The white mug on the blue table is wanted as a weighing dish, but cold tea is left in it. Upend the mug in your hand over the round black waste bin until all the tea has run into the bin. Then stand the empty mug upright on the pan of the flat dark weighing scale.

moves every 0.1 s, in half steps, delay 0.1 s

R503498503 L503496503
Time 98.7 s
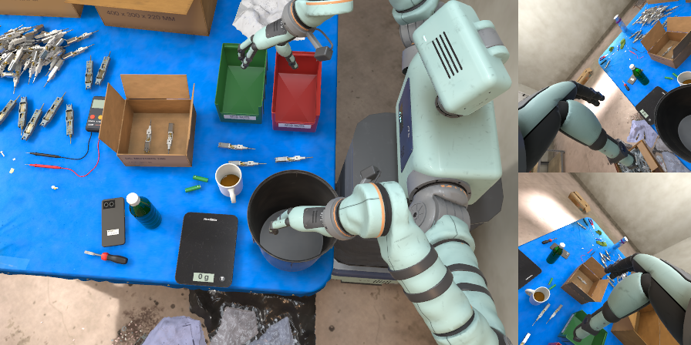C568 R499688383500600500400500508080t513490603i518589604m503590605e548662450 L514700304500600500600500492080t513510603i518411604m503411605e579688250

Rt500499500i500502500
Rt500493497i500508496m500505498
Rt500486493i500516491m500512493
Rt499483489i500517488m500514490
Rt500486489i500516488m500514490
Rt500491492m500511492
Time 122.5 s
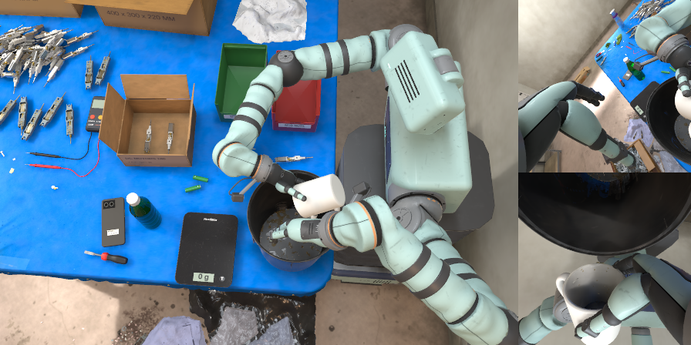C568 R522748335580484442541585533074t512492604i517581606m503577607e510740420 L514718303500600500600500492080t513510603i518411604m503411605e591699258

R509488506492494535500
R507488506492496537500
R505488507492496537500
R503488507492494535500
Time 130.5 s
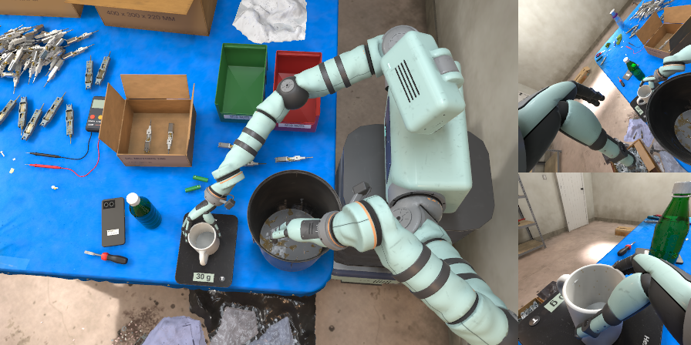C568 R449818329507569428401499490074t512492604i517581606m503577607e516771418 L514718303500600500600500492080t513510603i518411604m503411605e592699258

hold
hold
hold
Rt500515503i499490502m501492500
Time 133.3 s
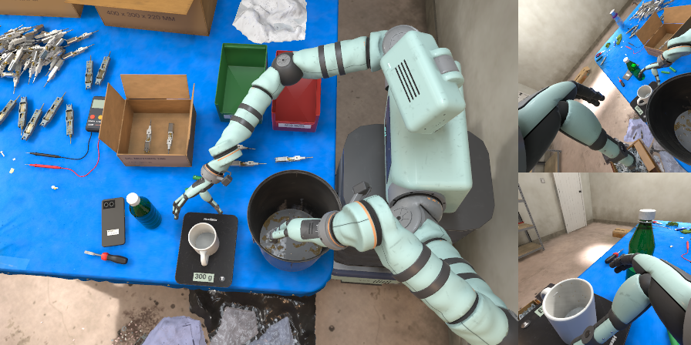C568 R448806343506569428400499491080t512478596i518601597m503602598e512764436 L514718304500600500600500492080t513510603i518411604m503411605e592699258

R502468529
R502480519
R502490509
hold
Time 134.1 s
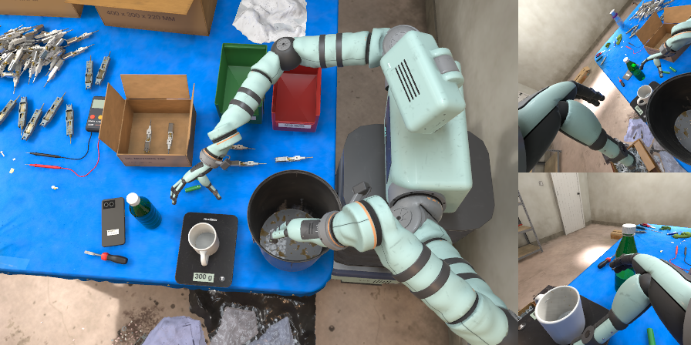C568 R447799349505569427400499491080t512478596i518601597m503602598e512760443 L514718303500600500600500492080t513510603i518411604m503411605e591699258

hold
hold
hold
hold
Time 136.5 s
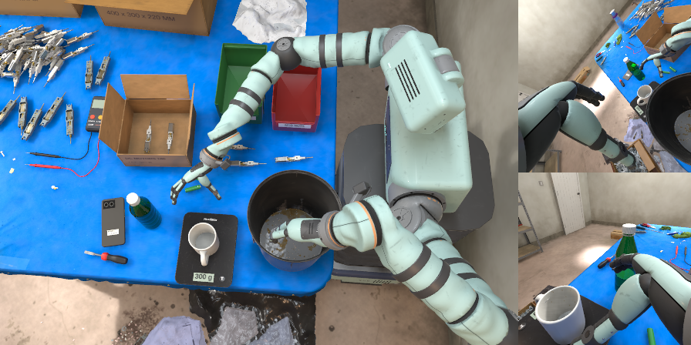C568 R447799349505569427400499491080t512478596i518601597m503602598e512760443 L514718304500600500600500492080t513510603i518411604m503411605e591699258

hold
hold
hold
hold
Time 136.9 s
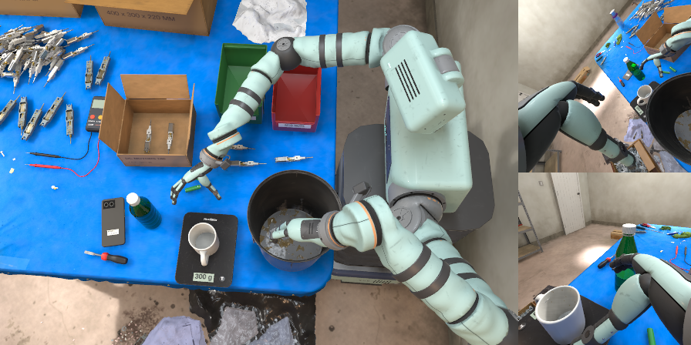C568 R447799349505569427400499491080t512478596i518601597m503602598e512760443 L514718304500600500600500492080t513510603i518411604m503411605e591699258

hold
hold
hold
hold
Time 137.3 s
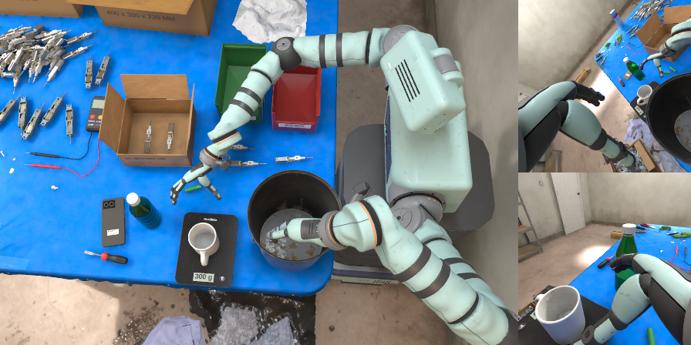C568 R447799349505569427400499491080t512478596i518601597m503602598e512760443 L514718304500600500600500492080t513510603i518411604m503411605e591699258

hold
hold
hold
hold
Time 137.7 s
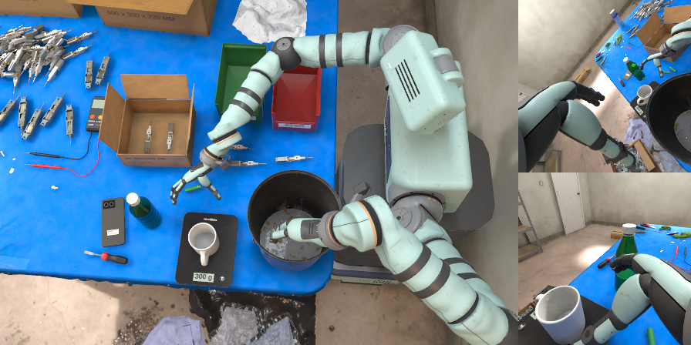C568 R447799349505569427400499491080t512478596i518601597m503602598e512760443 L514718304500600500600500492080t513510603i518411604m503411605e591699258

hold
hold
hold
hold
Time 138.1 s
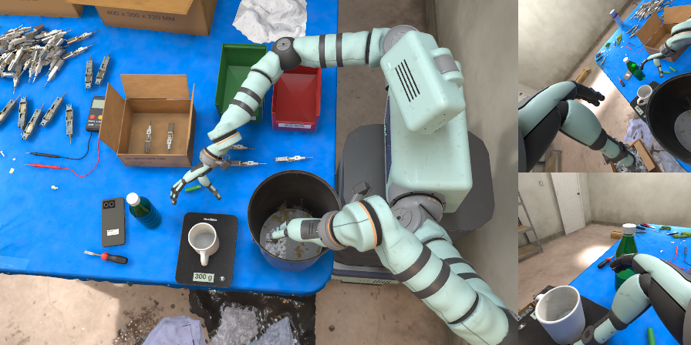C568 R447799349505569427400499491080t512478596i518601597m503602598e512760443 L514718304500600500600500492080t513510603i518411604m503411605e591699258

hold
hold
hold
hold
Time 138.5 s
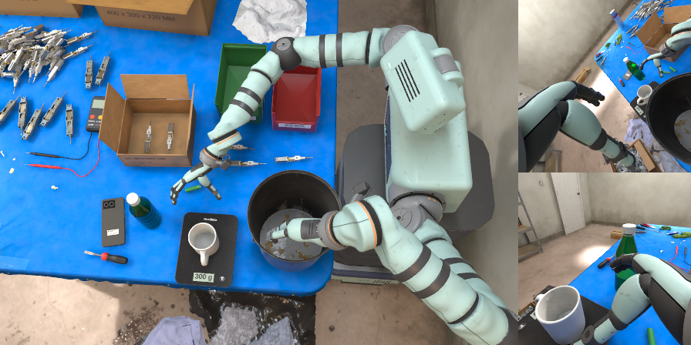C568 R447799349505569427400499491080t512478596i518601597m503602598e512760443 L514718304500600500600500492080t513510603i518411604m503411605e591699258

hold
hold
hold
hold
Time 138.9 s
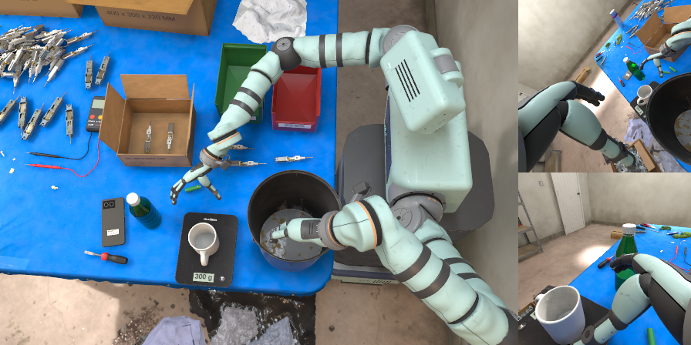C568 R447799349505569427400499491080t512478596i518601597m503602598e512760443 L514718304500600500600500492080t513510603i518411604m503411605e591699258

hold
hold
hold
hold
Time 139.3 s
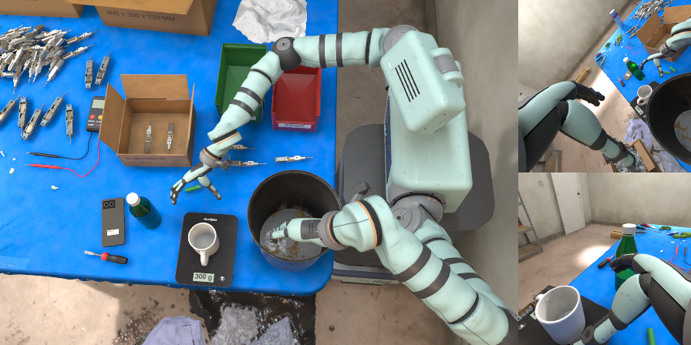C568 R447799349505569427400499491080t512478596i518601597m503602598e512760443 L514718304500600500600500492080t513510603i518411604m503411605e591699258

hold
hold
hold
hold
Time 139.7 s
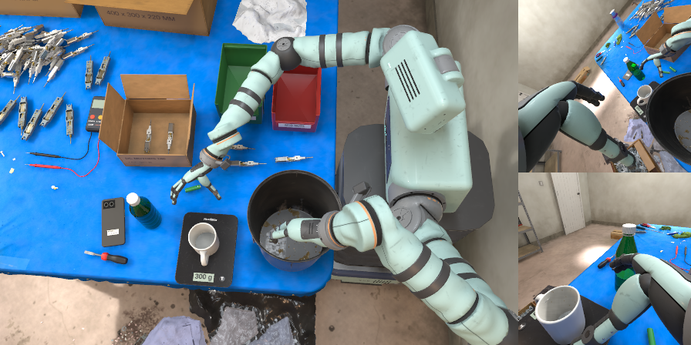C568 R447799349505569427400499491080t512478596i518601597m503602598e512760443 L514718304500600500600500492080t513510603i518411604m503411605e591699258

done
